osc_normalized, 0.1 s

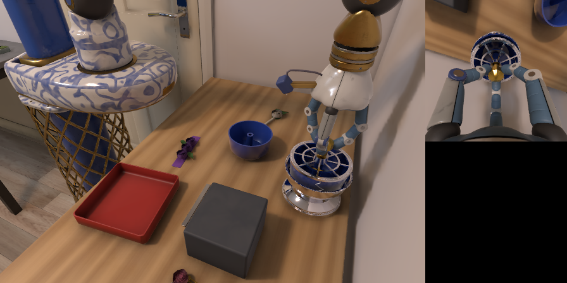R 657 -96 945, -1 0 -100, 16 99 0, 22, tips 0 -19 146, 16 10 145, -16 10 145. Base. Camera 643 -525 1256, -35 70 -62, 90 43 -3

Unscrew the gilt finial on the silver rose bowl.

[0.001, 0.002, 0.000, 0.006, -0.002, 0.313, 0.90, 0.000, 0.000, 0.000, 0.000, 0.000, 0.000, 0.000, 0.000, 0.000, 0.000, 0.000, 0.000]
